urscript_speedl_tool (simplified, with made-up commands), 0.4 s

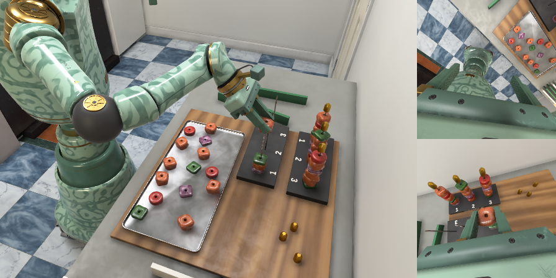R 146 513 596, 66 71 -23, -34 1 -94, 33. L -157 302 904, 0 100 0, 17 0 -98, 110. Base. Camera 1539, 0 69 72, 100 0 0

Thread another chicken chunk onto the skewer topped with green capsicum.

right: speedl(in_tool([-0.026, 0.002, 0.026, 0.00, 0.00, 0.00]), a=5)
right: rq_move(182)
left: speedl(in_tool([0.000, 0.000, 0.000, 0.00, 0.00, 0.00]), a=5)
left: rq_move(0)
set_base([0.000, 0.000, 0.000])
